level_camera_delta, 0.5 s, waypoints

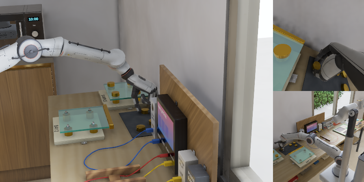R 19 803 1976, -1 100 -1, 100 1 -2, 29, tips 21 37 176, 35 89 179, 8 87 178, -14 57 90, -30 57 81. Base. Camera 829, -1 34 94, 100 3 0

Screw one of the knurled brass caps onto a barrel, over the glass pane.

R500487501500500500485t504534490i496479493m500485494r500501493l500502494 B500500500
